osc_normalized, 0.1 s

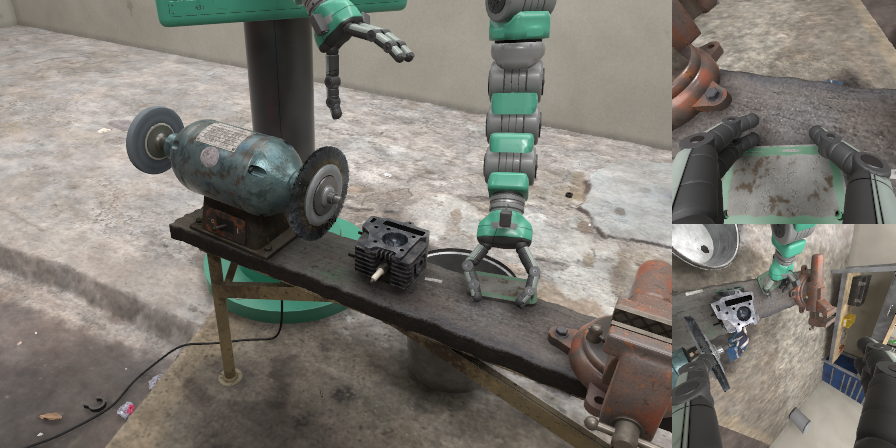R 588 15 769, 65 27 -71, 58 44 69, 126, tips 0 -85 140, 12 84 141, -12 84 140. L 790 186 451, 64 -38 -67, -60 -79 -12, 54, tips 0 37 146, 12 -35 147, -12 -35 146. Camera 1404 -304 1059, -81 26 -53, 31 95 0

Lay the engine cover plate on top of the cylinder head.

[0.000, 0.000, 0.000, 0.000, 0.000, 0.000, -0.99, 0.000, 0.000, 0.000, 0.000, 0.000, 0.000, 0.000, 0.000, 0.000, 0.003, -0.007, 0.030, 0.000, 0.000, 0.000, 0.14, 0.000, 0.000, 0.000, 0.000, 0.000, 0.000, 0.000, 0.000, 0.000]
